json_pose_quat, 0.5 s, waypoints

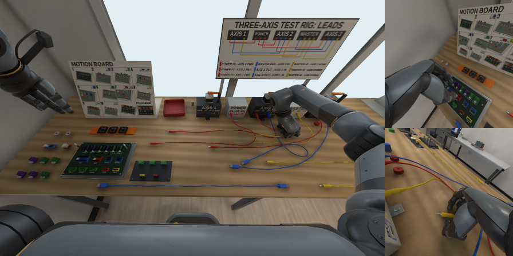R 547 -498 -1, 17 -19 -97, -87 -50 -5, 11, tips 17 27 108, 26 65 109, 6 44 75, -13 40 67. L 421 401 284, -1 -25 -97, -41 -88 23, 20, tips 16 -28 124, 25 -65 124, 6 -65 124, -13 -41 66. Base. Camera 126 1 558, 62 0 -78, 1 -100 0
{"right": {"position": [0.547, -0.498, -0.001], "rotation": [0.042, 0.857, -0.499, 0.122], "gripper": 0.011, "thumb": [0.017, 0.027, 0.108], "index": [0.026, 0.065, 0.109], "middle": [0.006, 0.044, 0.075], "ring": [-0.013, 0.040, 0.067]}, "left": {"position": [0.421, 0.401, 0.284], "rotation": [0.125, 0.969, -0.210, 0.019], "gripper": 0.020, "thumb": [0.016, -0.028, 0.124], "index": [0.025, -0.065, 0.124], "middle": [0.006, -0.065, 0.124], "ring": [-0.013, -0.041, 0.066]}, "base": [0.000, 0.000, 0.000]}

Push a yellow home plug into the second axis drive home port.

{"right": {"position": [0.545, -0.497, -0.001], "rotation": [0.045, 0.849, -0.513, 0.122], "gripper": 0.004, "thumb": [0.017, 0.032, 0.108], "index": [0.025, 0.060, 0.109]}}
